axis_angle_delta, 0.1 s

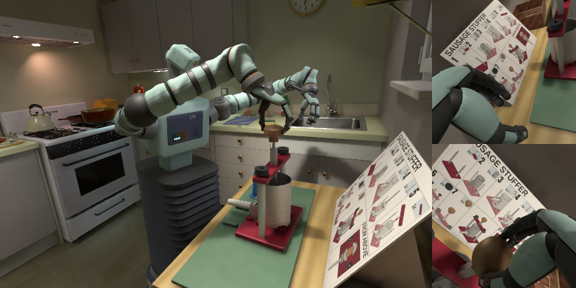R 609 -41 306, -2 3 -100, 97 26 -1, 44, tips 12 10 104, 18 66 105, 4 66 105. L 509 301 262, -15 -31 -94, -91 42 0, 39, tips 13 -13 104, 18 -65 106, 4 -65 105. Base. Camera 976 -551 448, -74 61 -28, 65 76 -6

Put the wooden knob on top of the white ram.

right position: 0.0 0.0 -0.3; gripper: 2.9; thumb: 0.2 2.3 -0.4; index: -0.1 -1.5 -0.2; middle: 0.0 -0.8 -0.2
left position: 0.0 0.1 0.0; gripper: 4.0; thumb: 0.0 0.0 0.0; index: 0.0 -0.1 0.0; middle: 0.0 -0.1 0.0
base: 0.0 0.0 0.0
